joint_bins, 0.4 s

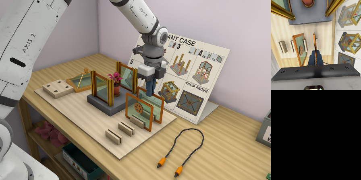R joints 8 34 98 0 48 -89, 611 -82 127, 0 0 -100, 99 -16 0, 3. Torso joints 449. Camera -45 -438 563, 73 47 -50, 56 -83 4

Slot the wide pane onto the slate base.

128 115 119 128 150 142 0 128
